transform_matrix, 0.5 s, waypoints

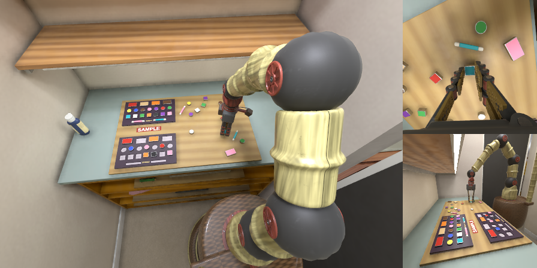R 491 -84 48, 1 -1 -100, -87 49 -1, 24. Camera 44 171 780, 52 -15 -84, -28 -96 0
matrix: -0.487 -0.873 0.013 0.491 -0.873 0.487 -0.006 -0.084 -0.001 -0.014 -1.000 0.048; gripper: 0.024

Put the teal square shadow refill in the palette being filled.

matrix: -0.441 -0.897 0.010 0.491 -0.897 0.441 0.004 -0.014 -0.008 -0.008 -1.000 0.076; gripper: 0.016
